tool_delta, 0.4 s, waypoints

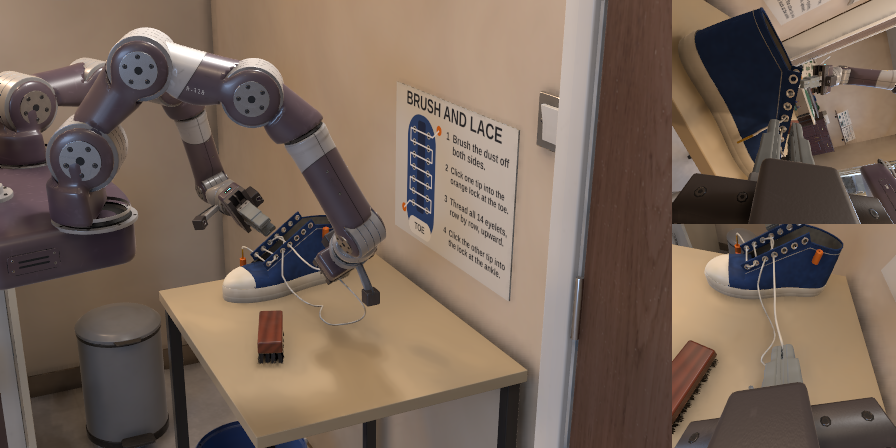R -8 667 1563, -18 62 76, 81 -35 47, 1. L -152 678 1831, 57 12 -82, -39 -83 -39, 13. Base. Camera 782, 0 35 94, 100 1 0

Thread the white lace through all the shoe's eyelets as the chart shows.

R501500500500500500499 L514515460545499504500 B500500500
